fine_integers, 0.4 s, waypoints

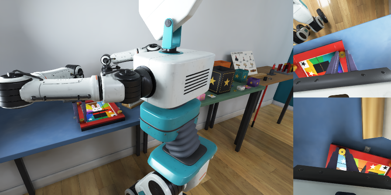R 548 25 863, 0 0 -100, -99 14 0, 23. L 396 283 863, 0 0 -100, 40 92 0, 23. Base. Camera -342 532 1323, 65 -63 -42, -69 -72 3
54793,2532,86339,20591,-23707,-24,2325,39574,28264,86290,-6458,-30714,60,2324,0,0,0

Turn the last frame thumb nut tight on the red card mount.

54791,2531,86347,17686,-25950,-22,1224,39591,28287,86285,-10625,-29514,53,1225,-1,-6,-1
